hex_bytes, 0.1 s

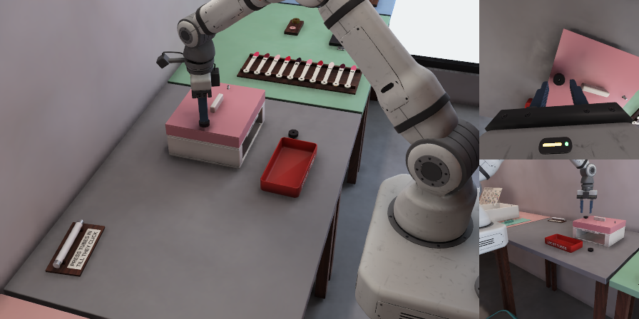R -108 840 1235, 1 100 0, -7 0 100, 42. Base. Camera 992, -1 63 78, 100 2 0

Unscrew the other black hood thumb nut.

8047FF81D8008008009E6800800800
